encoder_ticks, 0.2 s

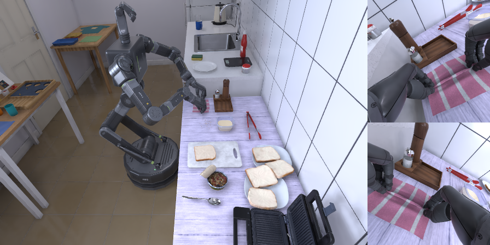R joints 40 28 -66 101 15 -64 70, 472 -37 17, 3 22 -97, 100 5 4, 0, tips 15 38 125, 21 52 126, 4 50 125, -12 49 121, -28 49 110. L joints 52 39 -83 106 18 -61 87, 467 100 16, 5 -20 -98, -100 -5 -4, 0, tips 16 -38 125, 22 -51 126, 5 -50 125, -12 -47 122, -27 -49 109. Torso joints 307. Base. Camera 554 -1349 953, -13 77 -62, 99 11 -7
2499,2367,1301,3202,2222,1317,2840,0,15,38,125,21,52,126,4,50,125,-12,49,121,-28,49,110,2644,2497,1101,3257,2248,1349,3038,0,16,-38,125,22,-51,126,5,-50,125,-12,-47,122,-27,-49,109,307,0,0,2048

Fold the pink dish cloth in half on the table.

2494,2367,1300,3198,2223,1320,2842,0,18,63,116,20,39,121,4,47,123,-12,47,122,-28,49,110,2640,2497,1099,3253,2247,1352,3040,0,18,-64,116,20,-39,121,4,-46,123,-12,-48,122,-27,-50,109,306,0,0,2048
